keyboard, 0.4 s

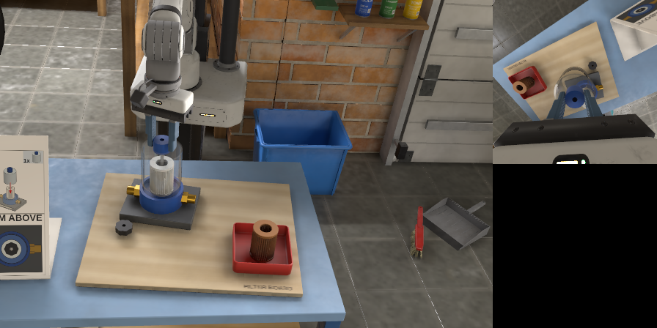R -106 693 1002, 0 100 -1, -95 0 30, 34. Base. Camera 972, 6 59 81, 100 -10 0

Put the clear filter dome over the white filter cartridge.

> a8 r22 w78 x34
